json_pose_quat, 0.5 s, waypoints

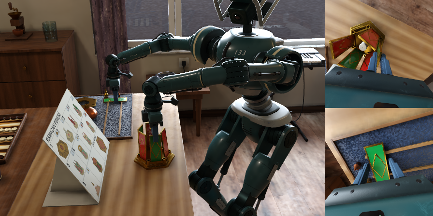R 362 -594 24, -1 0 -100, 51 86 0, 56. L 524 43 128, -1 0 -100, 40 92 0, 11. Base. Camera 1233 1194 880, -49 -76 -42, -83 56 -3
{"right": {"position": [0.362, -0.594, 0.024], "rotation": [0.004, -0.262, -0.965, -0.001], "gripper": 0.056}, "left": {"position": [0.524, 0.043, 0.128], "rotation": [0.004, -0.204, -0.979, -0.001], "gripper": 0.011}, "base": [0.000, 0.000, 0.000]}

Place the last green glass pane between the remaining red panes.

{"right": {"rotation": [0.003, -0.265, -0.964, -0.003], "gripper": 0.035}, "left": {"rotation": [0.004, -0.200, -0.980, -0.001]}, "base": [0.000, 0.001, 0.000]}
